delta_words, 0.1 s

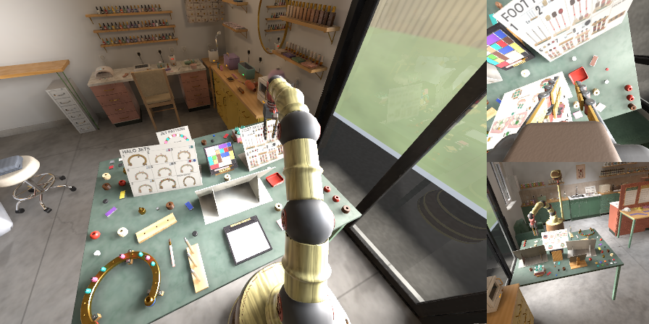R 147 613 808, 0 100 0, 100 0 5, 32. Base. Camera 950, 0 72 70, 100 0 0

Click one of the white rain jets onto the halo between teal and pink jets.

R right 29 down 38 away 25 cw 3 B500500500
